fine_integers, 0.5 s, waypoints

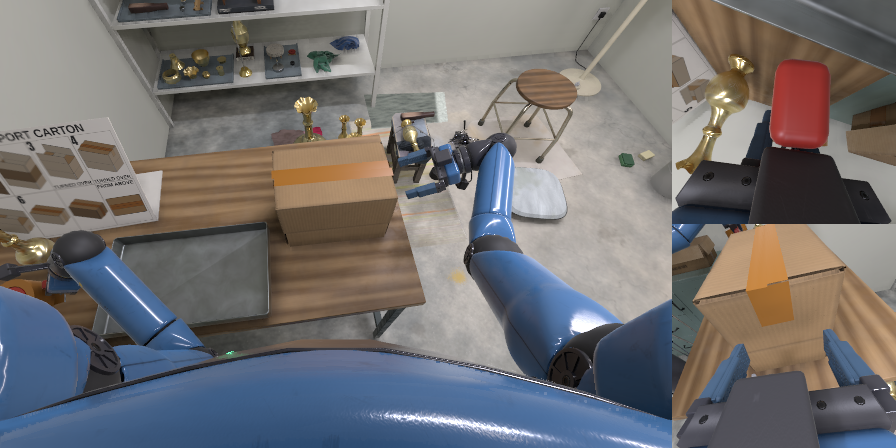R 580 -186 155, -8 92 -39, 100 9 0, 94. L 307 639 127, -6 73 -68, -97 -20 -13, 26. Base. Head 0 62. Camera 96 0 806, 47 0 -88, 0 -100 0
58047,-18646,15496,-14153,-15565,-9412,9400,30668,63912,12683,-19378,14898,7125,2620,0,0,0,-11,10807

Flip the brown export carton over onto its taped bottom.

57366,-18368,14357,-13738,-15280,-9541,9400,26483,72758,9543,-18152,16093,8526,0,0,7,4,-15,10805
